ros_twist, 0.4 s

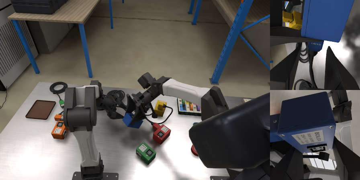R 300 162 123, -55 76 -35, -83 -54 14, 55. L 355 181 96, 21 -77 -60, -42 48 -77, 48. Camera -239 135 817, 73 1 -68, 2 -100 2

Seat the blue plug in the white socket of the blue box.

right_twist: {linear: {x: -0.001, y: 0.001, z: 0.010}, angular: {x: -0.11, y: -0.10, z: 0.00}}
right_gripper: {position: 0.045}
left_twist: {linear: {x: 0.006, y: 0.149, z: 0.033}, angular: {x: 0.35, y: -0.17, z: -0.04}}
left_gripper: {position: 0.048}
